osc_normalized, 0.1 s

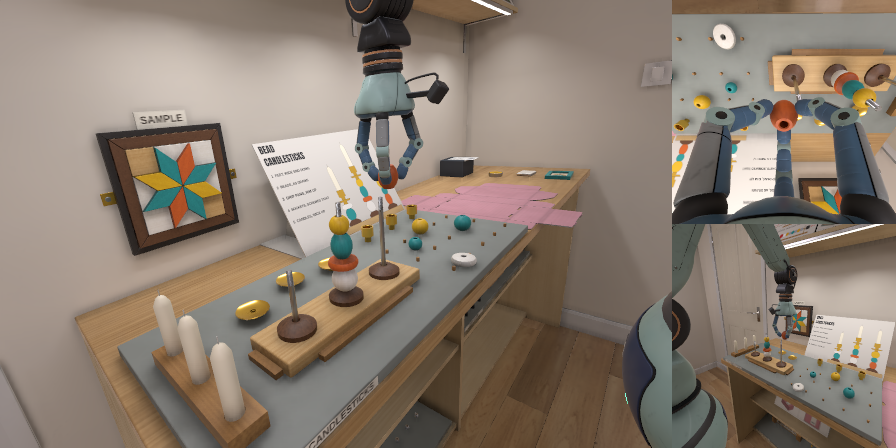R 406 -24 1014, 0 0 -100, 50 87 0, 29, tips 0 -23 146, 20 12 146, -19 11 146. Base. Camera 87 421 1109, 68 -67 -31, -72 -69 -9

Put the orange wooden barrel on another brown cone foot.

[-0.003, 0.042, 0.006, 0.000, 0.000, 0.000, 0.80, 0.000, 0.000, 0.000, 0.000, 0.000, 0.000, 0.000, 0.000, 0.000, 0.000, 0.000, 0.000]
